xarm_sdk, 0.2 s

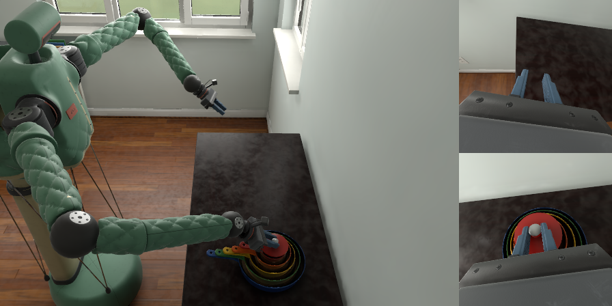R 933 -489 143, 77 11 -63, 14 -99 0, 23. L 773 307 178, 74 -19 -65, -25 -97 0, 30. Camera 709 -1316 1267, 5 76 -65, 100 -5 2
right.set_servo_cartesian([932.7, -488.8, 142.8, 180.0, -51.2, 8.0])
right.set_gripper_position(178)
left.set_servo_cartesian([773.1, 306.6, 178.2, 179.8, -49.8, -14.3])
left.set_gripper_position(235)

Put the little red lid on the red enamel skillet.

right.set_servo_cartesian([931.5, -488.3, 136.3, 180.4, -51.3, 7.7])
right.set_gripper_position(1)
left.set_servo_cartesian([772.8, 306.8, 178.5, 179.9, -49.8, -14.3])
